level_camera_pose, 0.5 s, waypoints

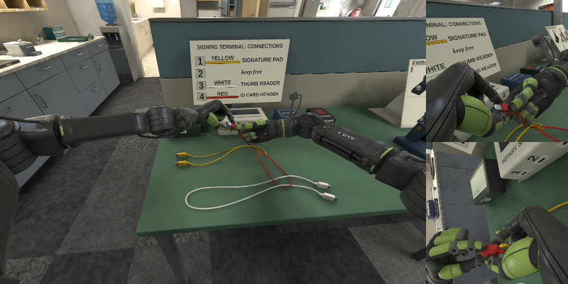R 76 315 461, -94 -15 -29, -32 64 70, 5, tips 15 32 125, 16 59 126, 7 44 65, -9 41 58, -21 41 52. L 56 300 460, 73 68 11, -38 52 -76, 2, tips 16 -34 125, 16 -58 126, 7 -45 65, -10 -42 58, -21 -41 53. Base. Head 5 39. Camera 450, 0 63 78, 100 0 0
R519579365406485471468564570005t500500500i500500500m500500500r500500500l500500500 L514575365573568511462552424002t500500500i500500500m500500500r500500500l500500500 B500500500 E500500

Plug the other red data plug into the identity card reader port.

R519579365406485471468564570000t501514496i503485495m500500498r499501499l500500499 L514575365573568511462552424018t499510500i499488500m500501504r500501504l500500502
